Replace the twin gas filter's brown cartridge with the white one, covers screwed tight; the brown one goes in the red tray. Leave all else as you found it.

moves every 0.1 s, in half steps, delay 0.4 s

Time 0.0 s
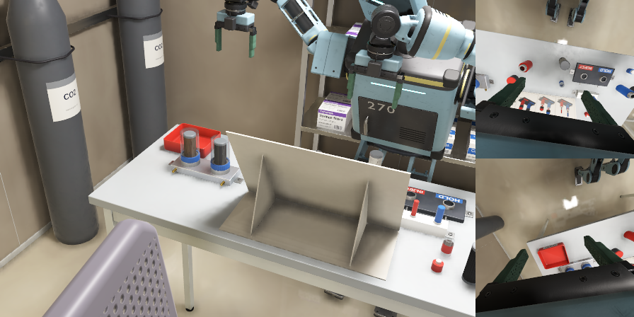C531 R499636643500600499588500453110e535597710 L592640560500600500588500453110e667606550

hold
B500499500
B502496501
B504492501
B505489502
B506485502
B508482503
B510478503
B511475504
B512473504
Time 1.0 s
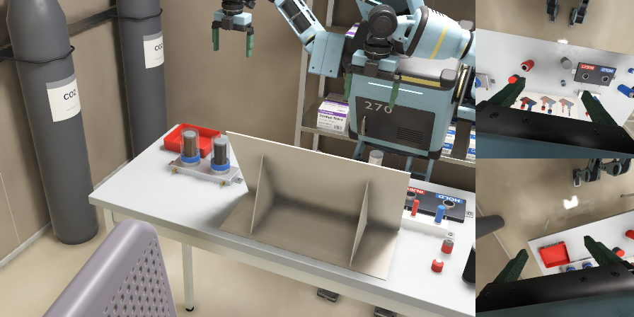C531 R496636642500600499589500453110e532596710 L589640560500600500588500453110e664606550

B513471505
B514468505
B515466506
B516464506
B516463506
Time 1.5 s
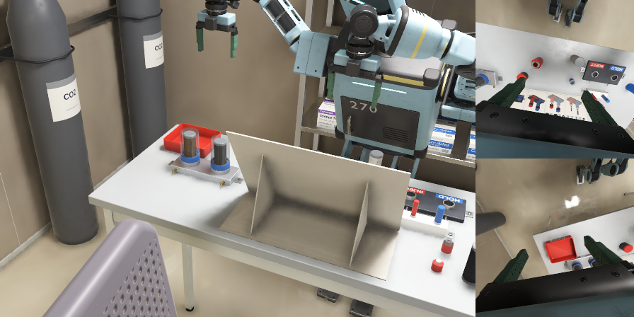C531 R483636641500600499589500455110e518596709 L577640560500600500589500454110e651606551

B516463505
B517463506
B517462506
B517462506
B516463506
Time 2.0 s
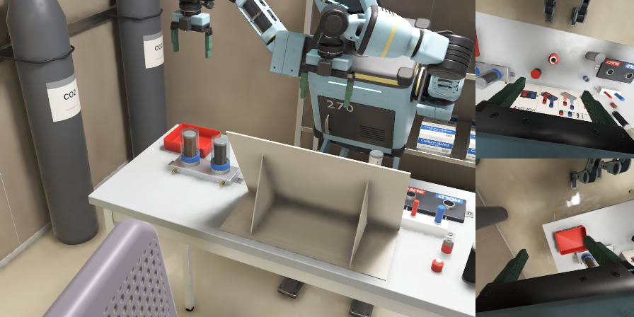C531 R462636639500600499590500457110e496596708 L558640560500600500590500456110e633606553

B516464506
B515466505
B514468505
B513469505
B513471505
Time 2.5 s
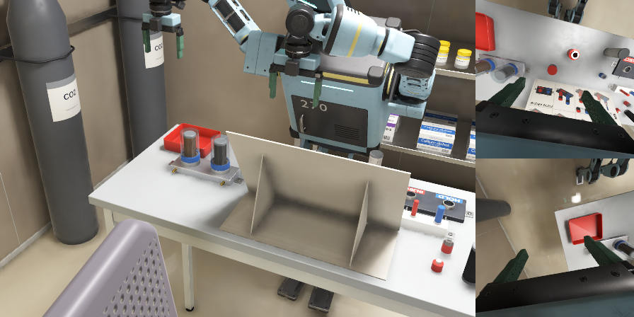C531 R440637636500600499591500459110e472596705 L537640559500600500591500458110e613606554

B512474504
B510478503
B508481503
B507484503
B506487502
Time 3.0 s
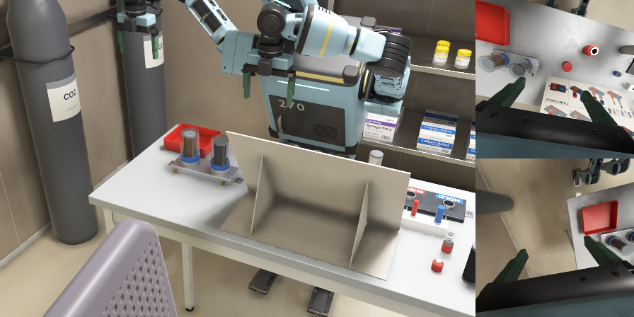C531 R421636634500600499592500460110e452596703 L520640558500600500592500460110e596606555

B504491501
B502495501
hold
hold
hold
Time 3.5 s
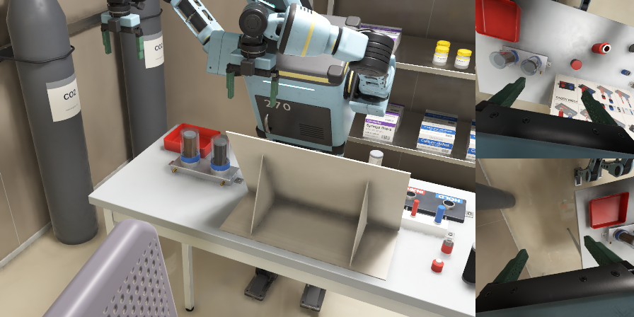C531 R410637632500600499592500462110e439597702 L510640558500600500592500461110e585606555

hold
hold
hold
hold
R514508486500510500470 L505508507507478497460
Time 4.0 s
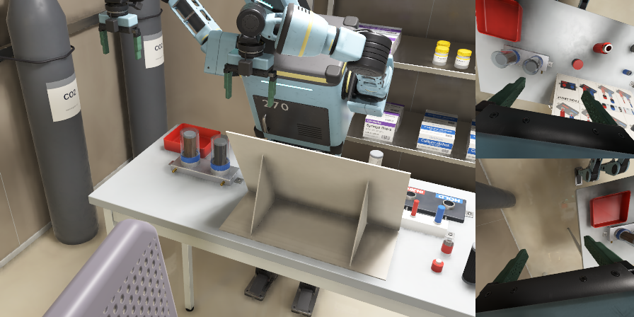C531 R409636632500600499592500462110e439596702 L509640557500600500592500461110e585606555

R531516467500524500500e499494485 L512520515518452496460
R551526447500538500500e484500474 L517534522528428496460
R564534431500546500500e473504463 L519542527536408499472
R573540422500550500500e477496449 L520554531541398506500
R578542418500552500500e478496436 L519562529539396513500
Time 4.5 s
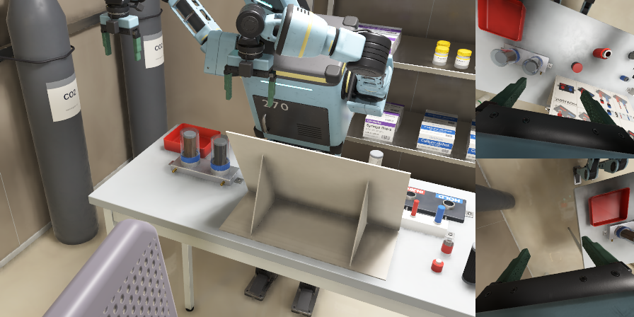C531 R411638630500600499590500456095e439596701 L510641559501600504596500472099e585606555

R580540417500552500500e484492427 L512560521536398521500e613524477
R580542417500552500500e485492418 L505550513531400527500e612514490
R582542416498552501500e484498410 L501536508522418526500e591504503
R579542415497552499500e484506406 L499524503514442520500e560504506
R577542416497552499500e490510399 L498512501507470512500e530506501
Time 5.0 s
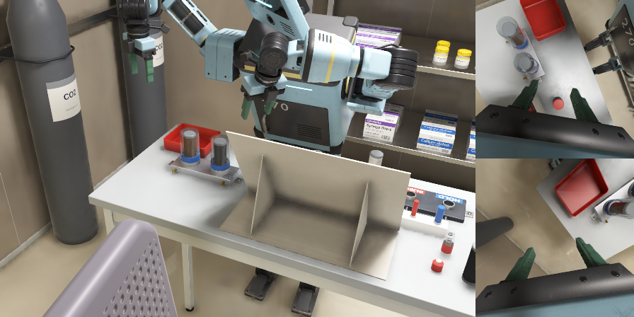C531 R430648610499600500562501422080e434595689 L515655566478593530582501558064e601612547

R577542416497552499500e496514397 Le511504500
R574542419498552501500e502516397
R569538427498548501500e508518405
R554528444497540499500e508518429
R535518461497530499500e504516454
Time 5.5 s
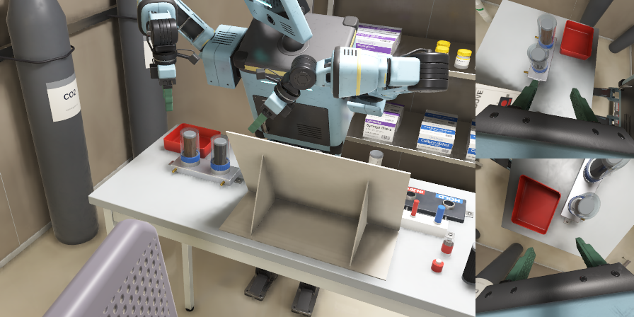C531 R453659587500600501517501401080e432594663 L515662567447582522538500592064e621614547

R516508479e502510476
R506502493498504501500e500504494
hold
hold
R500522500500504500500e489516493
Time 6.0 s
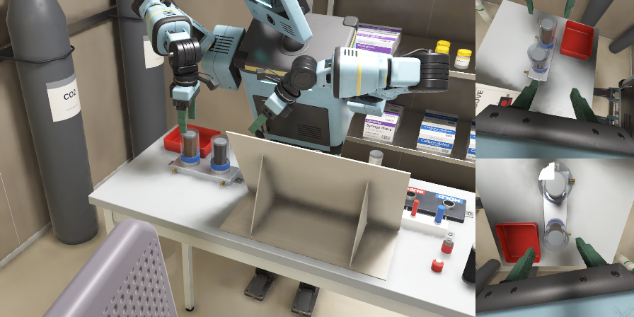C531 R467667572500600500480500402080e434599641 L515662567447582522538500592064e621614547

R502546499500508500500e479532484
R500564500501512497500e473546480
R499568498499514498500e471552481
R500554500500512500500e479544482
R502530499500510500500e488526490
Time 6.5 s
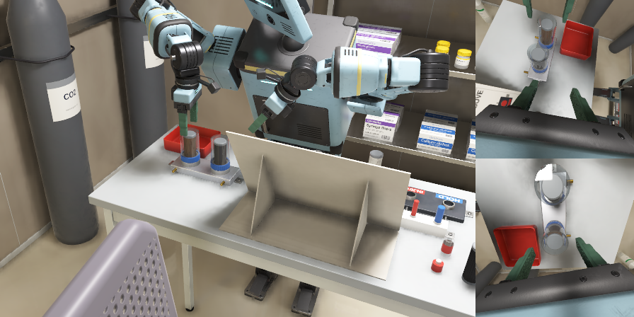C531 R468670572499600500477500403080e433600640 L515662567447582522538500592064e621614547

R501514502e494512496
hold
R500500500
R500500500500500500460
R500500500500500500460
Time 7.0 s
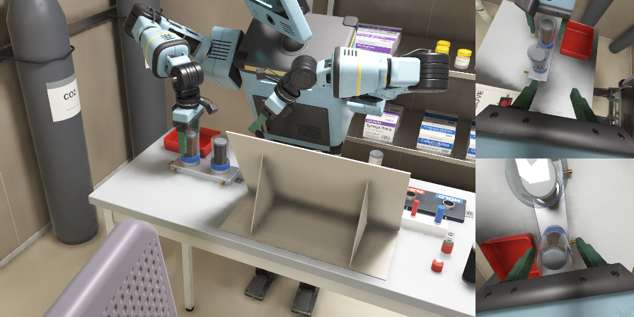C531 R468684572500600500467500406080e427612635 L515662567447582522538500592064e621614547

R500500500500500500460
R499500498500500500460
R500500500500500500490
R500500500500500500490
R500500500500500500490
hold
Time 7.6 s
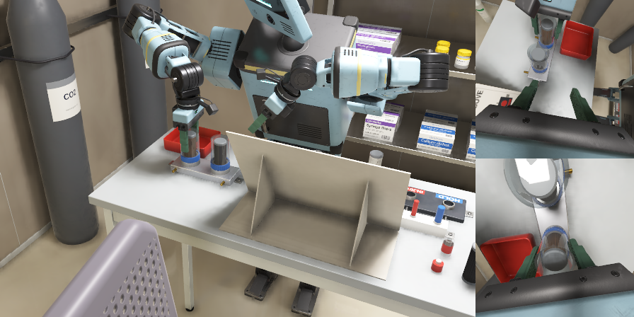C531 R468684572500600500467500406056e427612635 L515662567447582522538500592064e621614547

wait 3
R500500500500476500500
R500500500500446500500
R500500500500414500500
R500500500500392500500e487526499
R500500500500384500500
R500500500500384500500
R500500500500382500500e490522497
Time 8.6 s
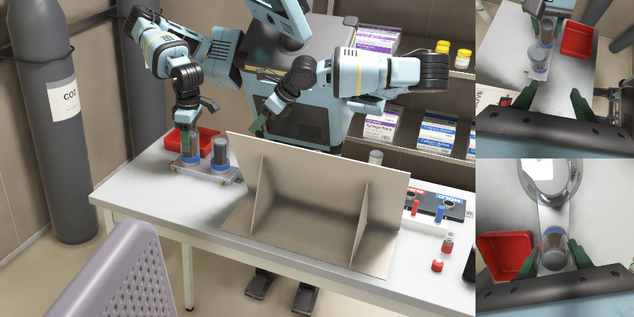C531 R468684572500600500485500401056e426613635 L515662567447582522538500592064e621614547

R500500500502382499500
R500498500502382499500
R500498500502384499500e493522494
R500498500502382499500
R500498500502382499500
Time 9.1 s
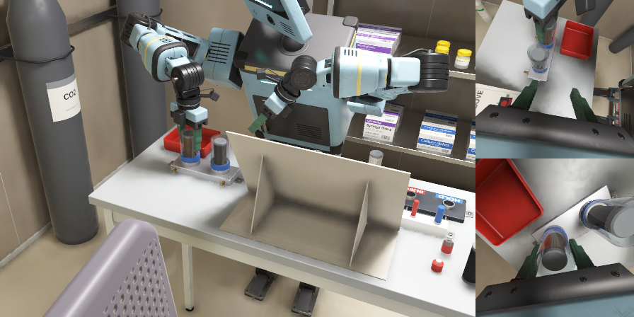C531 R468684572500600500580500440056e423619634 L515662567447582522538500592064e621614547

R500496500502382499500e496516495
R500496500502384499500
R500496500503384501500e496516495
R500494500503382501500
R500494500503382501500e498514494
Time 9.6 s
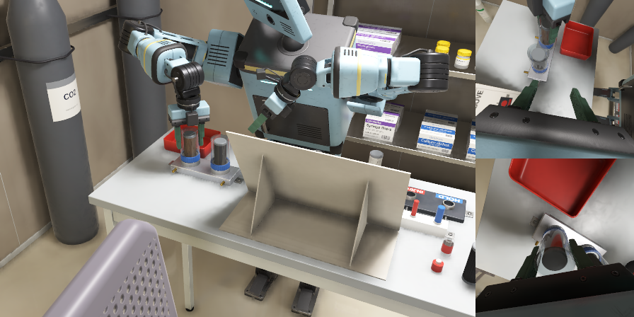C531 R468684572500600499583500555056e421625634 L515662567447582522538500592064e621614547

R500494500503382501500
R500494500503382501500
R500494500503382501500e500510494
R500494500501382502500 L500500500
R500494500501386502500e500512494
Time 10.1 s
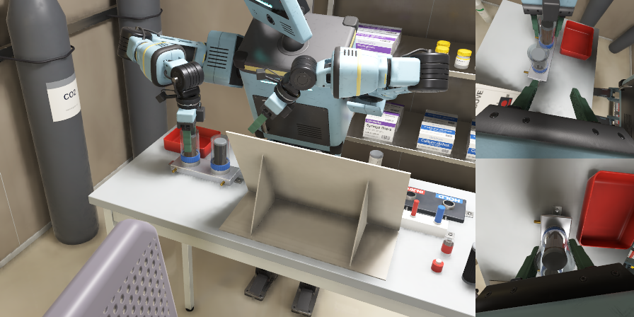C531 R468684572501600499499501600056e420628633 L515662567447582522538500592064e621614547

R499494498501408502500
R499494498501434502500
R499494498501464502500
hold
R499494498501498502500
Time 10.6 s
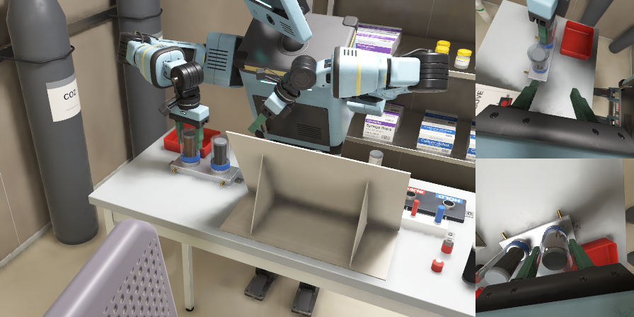C531 R468684572501600500406501535056e419633632 L515662567447582522538500592064e621614547

hold
hold
R500500500500500500500
hold
hold
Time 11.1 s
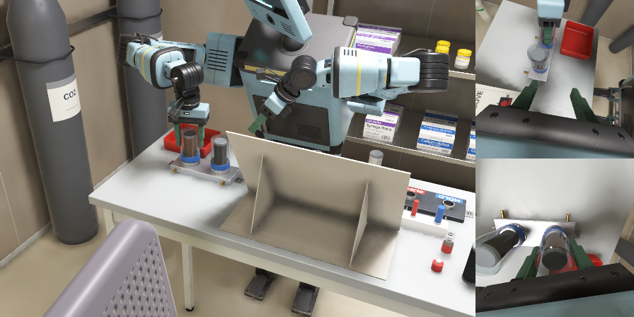C531 R468683572501600500401501513056e419633632 L515662567447582522538500592064e621614547

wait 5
R500500500500504500510
R500498500501526502500
R500496500501554502500
R500496500500582500500e503490501
R500500500500606500500
R500502500500616500500e503490501
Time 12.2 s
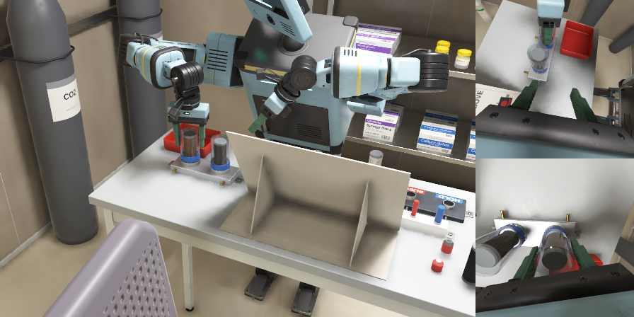C531 R468683572501600500401501516066e419633632 L515662567447582522538500592064e621614547

R500502500500616500500
R500502500500618500500e503490501
R500502500501618502500
R500502500501618502500
R500502500500618500500e503486503
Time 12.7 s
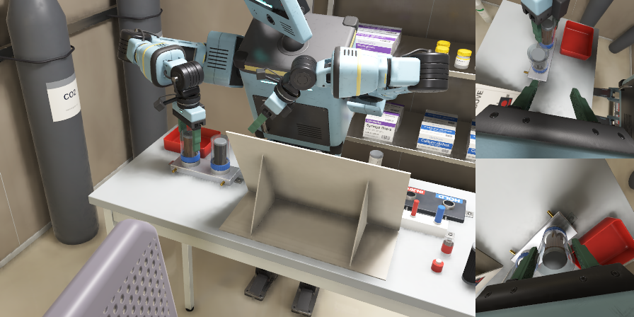C531 R468683572501600500451500587066e420629633 L515662567447582522538500592064e621614547

R500502500498618501500
R498502501500616500500e503488503
R500500500500616500500
R500500500500618500500
R500500500500616500500e505486502
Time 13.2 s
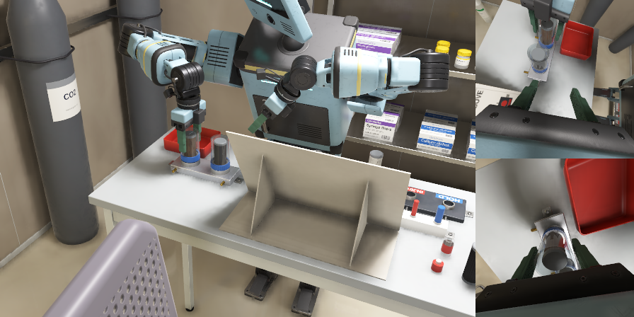C531 R468684572500600500566500575066e421624633 L515662567447582522538500592064e621614547

R500500500500616500500
R500500500500618500500
R500500500500618500500e508480504
R500500500500618500500
R500500500501618502500e509482501
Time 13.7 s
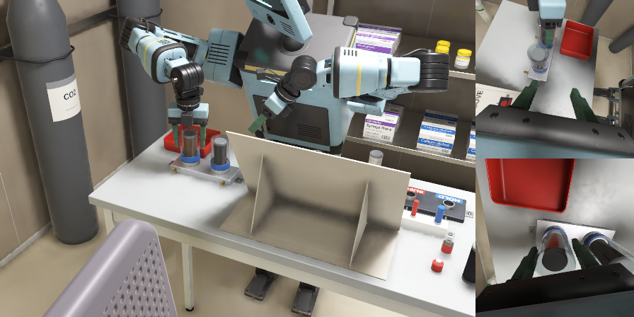C531 R468684572500600500599500485066e422621634 L515662567447582522538500592064e621614547

R500500500501618502500
R500500500498614501500
R500498500498592501500
R501498502500562500460e506490500
R500500500500510500460
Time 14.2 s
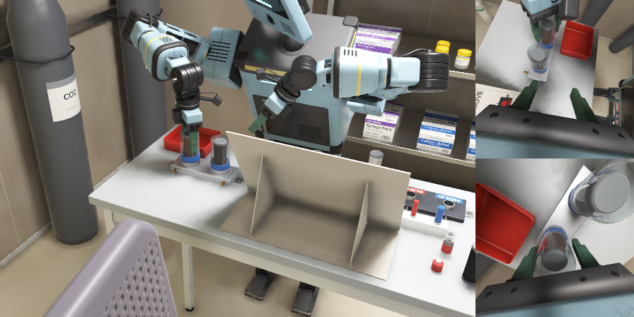C531 R468684572500600501518501402066e426614634 L515662567447582522538500592064e621614547

R500502500500460500460
R500500500500420500460
R500500500500392500490e486528497
R500500500502382499490
R500500500502382499490
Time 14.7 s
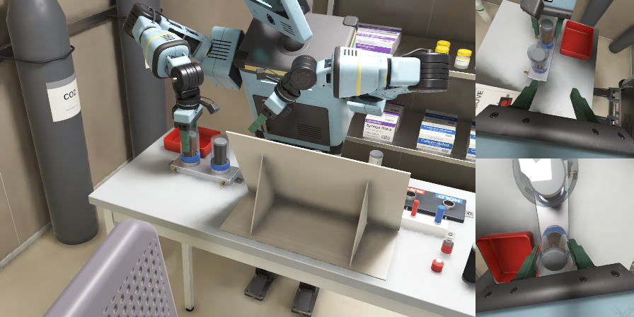C531 R468684572500600500479500402056e427611635 L515662567447582522538500592064e621614547

R500500500502382499500
R501500502502382499500e490522497
R501500502502384499500
R501500502502382499500e492522496
R501500502502382499500
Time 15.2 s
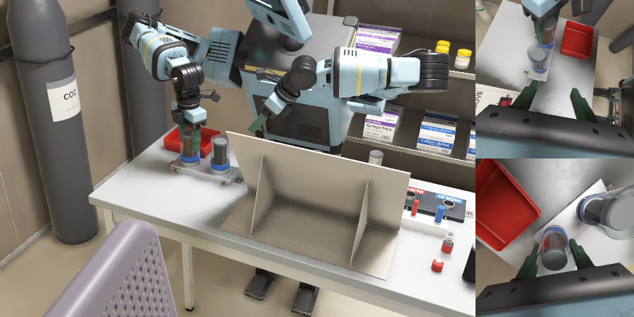C531 R468684572500600499573500431056e424617635 L515662567447582522538500592064e621614547

R498498501502384499500e494518496
R498498501503382501500
R498498501503382501500e495520493
R498496501503384501500
R498496501503384501500
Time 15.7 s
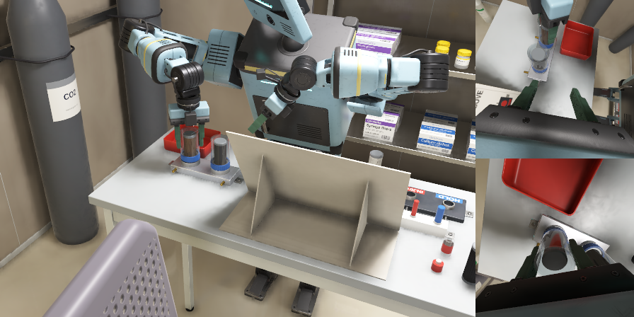C531 R468684572500600499594500535056e422622634 L515662567447582522538500592064e621614547

R498496501503382501500e497512497
R498496501501382502500
R498494501501382502500e497514497
R498494501501382502500
R497494499501382502500
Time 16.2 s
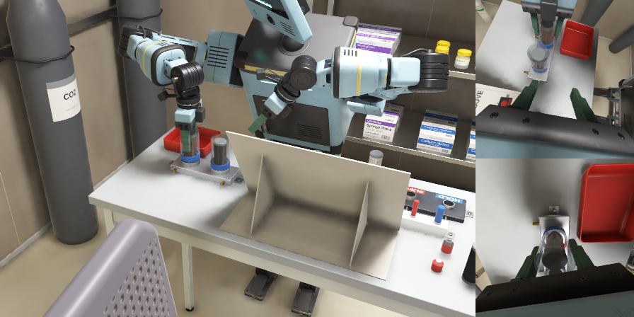C531 R468684572501600499498501600056e420628633 L515662567447582522538500592064e621614547

R497494499501388502500e500512494
R497494499501408502500
R499494498501434502500
R499494498501464502500
hold
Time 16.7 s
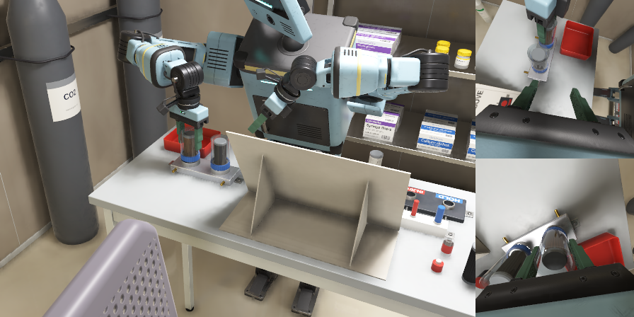C531 R468683572501600500415501552056e419630633 L515662567447582522538500592064e621614547

hold
R500500500500500500500
hold
hold
hold
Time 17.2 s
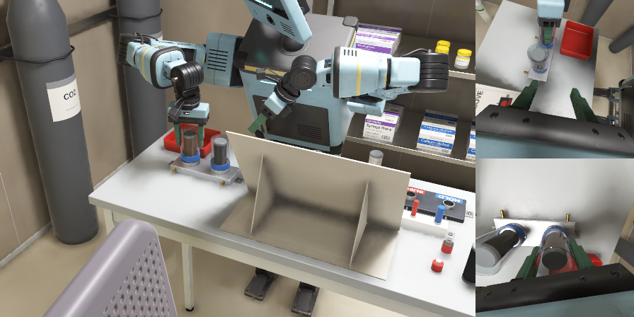C531 R468683572501600500401501513056e419632632 L515662567447582522538500592064e621614547

R499498498501526502510
R499496498501554502500
R499496498501584502500e503488501
R500500500500606500500
R500502500500614500500e503490501
R501502502501618502500
R500502500501618502500e503488501
R500500500498616501500
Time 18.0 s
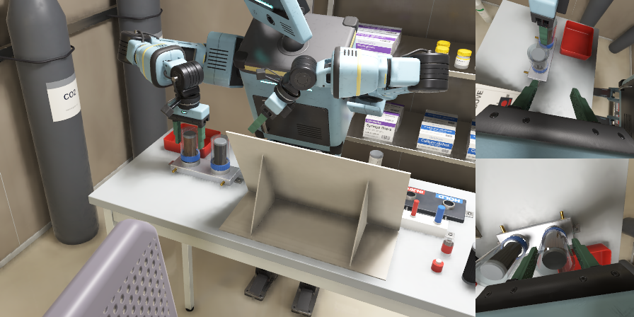C531 R468683572500600500418500558066e420630633 L515662567447582522538500592064e621614547

R500502500498618501500
R500500500500618500500e505484502
R500500500500618500500
R500502500500618500500e503488503
R500500500500616500500
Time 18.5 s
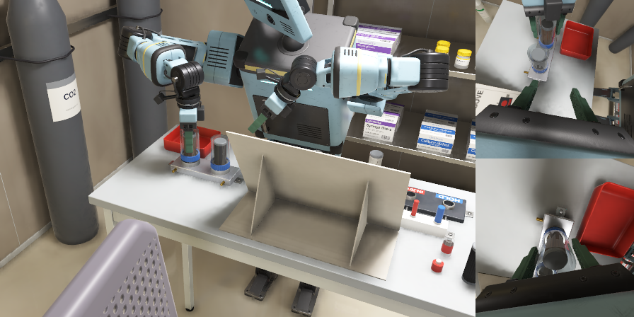C531 R468683572500600500505500600066e420627633 L515662567447582522538500592064e621614547

R500500500500618500500
R500498500500618500500e505486502
R500500500500616500500
R500500500500616500500
R500500500500618500500
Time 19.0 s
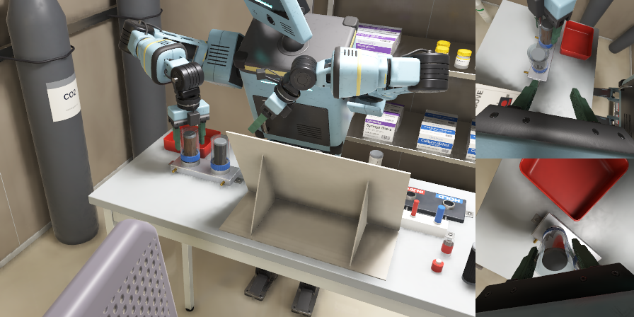C531 R468684572500600500596500529066e422621634 L515662567447582522538500592064e621614547

R500500500500618500500e508482504
R501500502500618500500
R500500500499616503500
R500500500501612502500e511478502
R500498500500594500500
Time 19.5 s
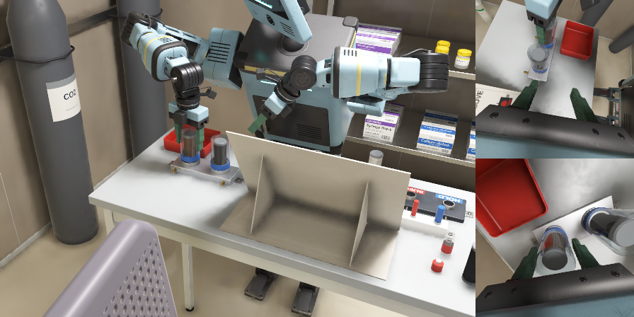C531 R468684572500600500576500434066e424616635 L515662567447582522538500592064e621614547

R500500500500562500460
R500500500500510500460
R500500500500460500460
R500498500500420500490e487522499
R500500500500394500490
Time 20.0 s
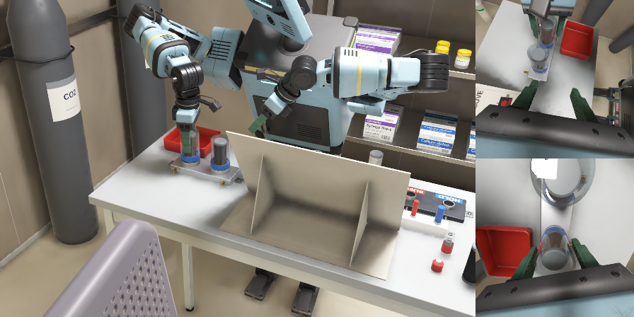C531 R468683572500600500481500402066e427611635 L515662567447582522538500592064e621614547

R500500500500384500490
R500500500502382499500
R500498500502382499500e488526496
R500498500502382499500
R500498500502382499500
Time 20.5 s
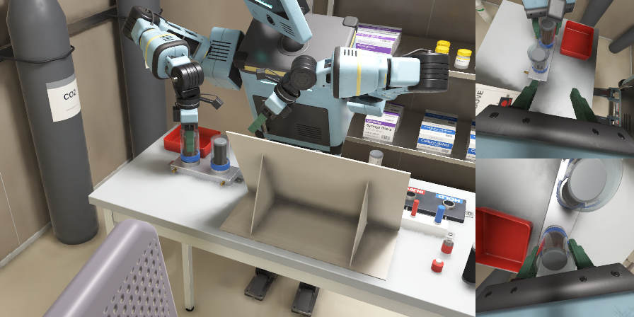C531 R468684572500600500535500406055e425615635 L515662567447582522538500592064e621614547

R500498500502382499500e492520496
R500498500502384499500
R500496500502384499500e494518496
R500496500502382499500
R500496500503382501500e495520493
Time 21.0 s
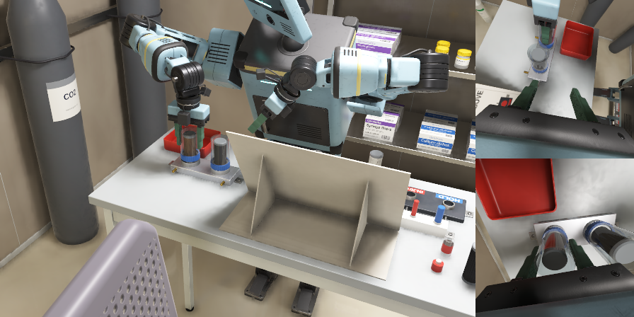C531 R468683572500600499598500480055e423619634 L515662567447582522538500592064e621614547

R498494501503382501500
R498494501503382501500
R500494500503382501500e498512494
R500494500503384501500
R500494500503384501500
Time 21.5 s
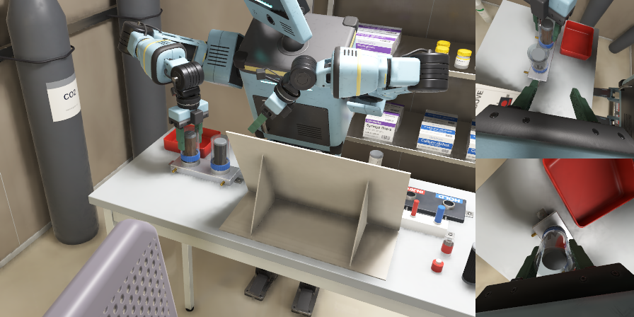C531 R468683572500600499561500579055e421625634 L515662567447582522538500592064e621614547

R500492500501382502500e500512494
R499492498501382502500e498516494
R499492498501386502500e500512494
R499494498501408502500
R499494498501434502500
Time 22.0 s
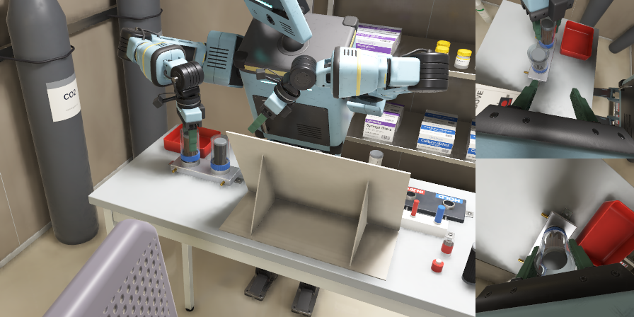C531 R468683572501600499455501589055e420628633 L515662567447582522538500592064e621614547

R499494498501464502500
R499494498501488502500
hold
hold
R500500500500500500500
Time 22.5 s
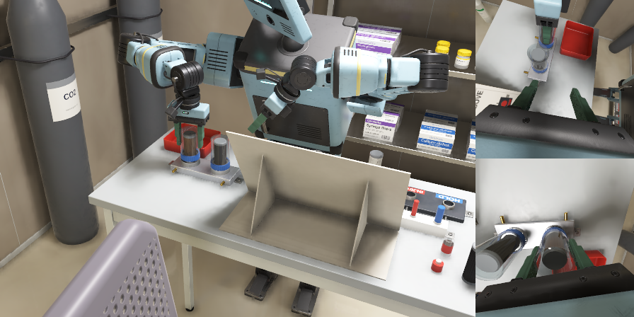C531 R468683572501600500401501515055e419632632 L515662567447582522538500592064e621614547

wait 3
R500496500501526502510
R499494498501556502500
R500498500500584500500e503490501
R500502500500606500500
R500502500500616500500e503490501
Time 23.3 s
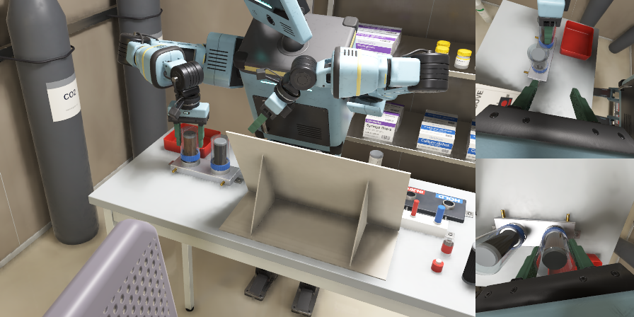C531 R468683572501600500401501512055e419632632 L515662567447582522538500592064e621614547

R500500500500616500500
R501502502500618500500
R500502500500616500500e504488500
R500502500500616500500
R500502500500618500500
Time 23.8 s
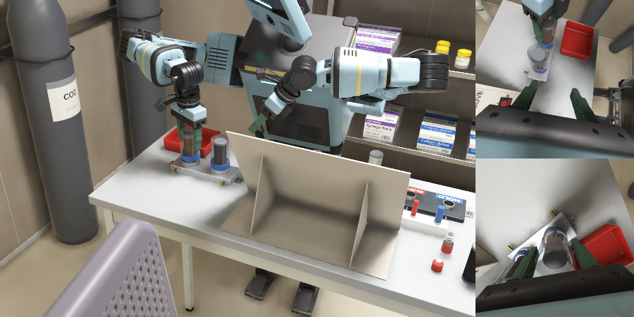C531 R468683572500600500442500581065e420629633 L515662567447582522538500592064e621614547

R500500500501618502500e506484500
R500500500500618500500
R500500500500616500500
R501500502500616500500e505486502
R500500500500618500500
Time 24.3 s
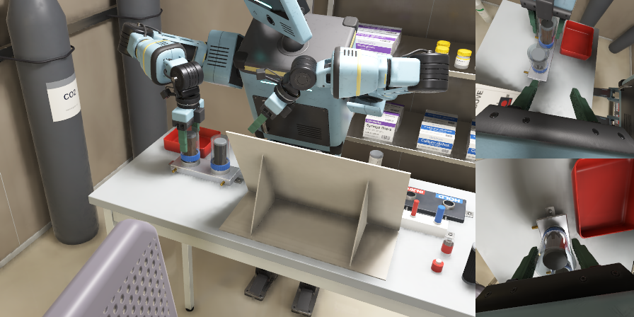C531 R468683572500600500547500588065e421624634 L515662567447582522538500592064e621614547

R500500500500618500500
R500498500500618500500e508480504
R500500500500618500500
R500500500500618500500
R500500500501618502500e511478502
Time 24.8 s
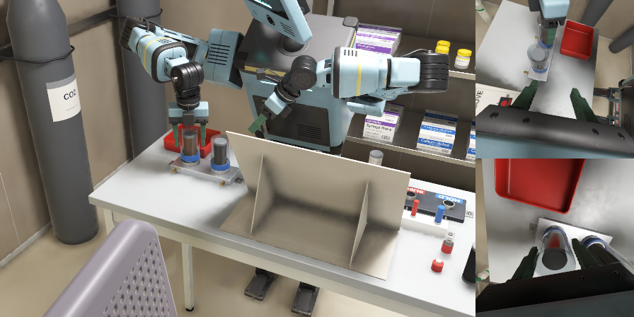C531 R468683572500600500599500485065e423618634 L515662567447582522538500592064e621614547

R500500500501616502500
R500500500500612500500e508482504
R500498500498592501500e497500503
R500500500500564500460
R498502501500512500460
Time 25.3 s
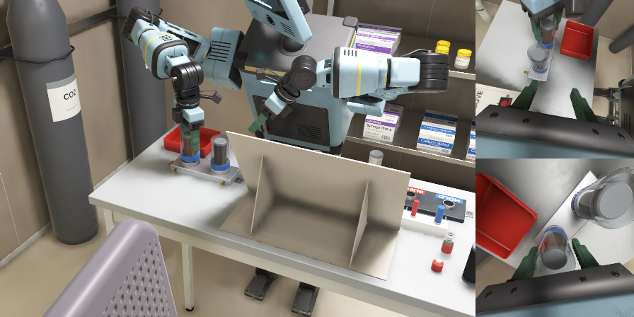C531 R468683572500600500529500404065e426612635 L515662567447582522538500592064e621614547

R500500500500460500460e493514498
R500500500500418500490
R500500500500394500490
R500500500500384500490e489524498
R500500500500382500500
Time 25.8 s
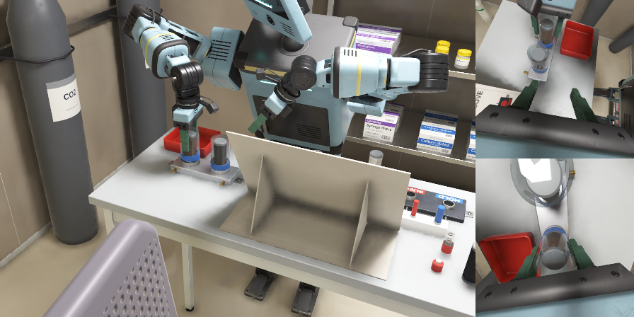C531 R468683572500600500479500402056e426613635 L515662567447582522538500592064e621614547

R500500500502382499500
R500500500502382499500e490522497
R500498500502384499500
R500498500502382499500
R500498500502382499500e492520496
